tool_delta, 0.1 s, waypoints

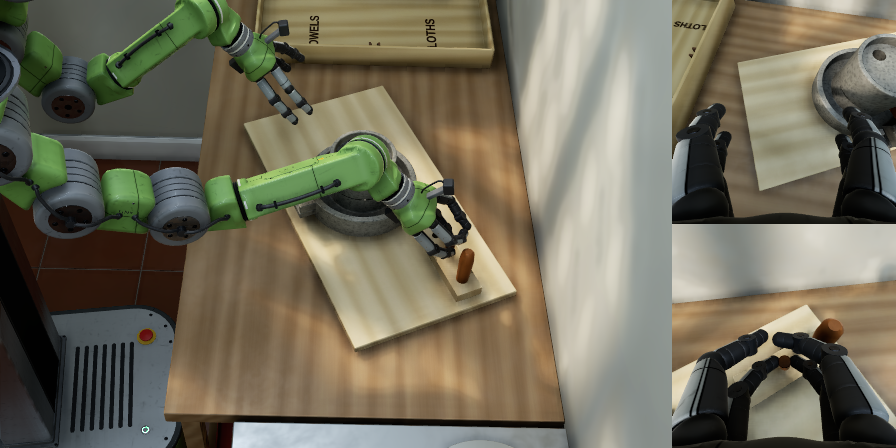R 250 1248 958, 71 71 -7, -10 0 -99, 5, tips 18 -25 147, 18 -4 137, -18 14 149, -18 -13 149. L -44 1185 1276, 65 76 7, 12 -1 -99, 126, tips 18 74 147, 18 -74 147, -18 -73 147, -18 73 147. Base. Camera 1333, 2 78 62, 100 -3 0

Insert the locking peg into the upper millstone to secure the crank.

R536501451500500500501i500500500m500488496r500512496 L501500500500500501499t500498500i500500500m500500500r500500500 B500500500
